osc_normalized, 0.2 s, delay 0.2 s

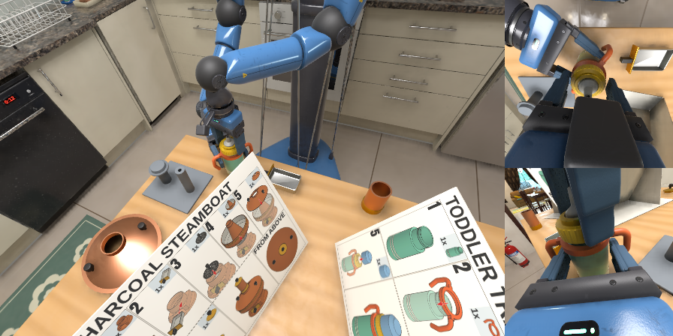R 459 -39 61, 56 81 -18, 82 -57 0, 73. L 459 -39 121, 0 0 -100, 13 99 0, 71. Base. Camera 834 300 630, -50 -37 -79, -48 87 -10

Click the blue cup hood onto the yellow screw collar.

[-0.008, -0.010, 0.009, 0.000, 0.000, 0.000, -0.55, 0.001, 0.000, 0.029, 0.000, 0.000, 0.006, -0.58, 0.000, 0.000, 0.000]
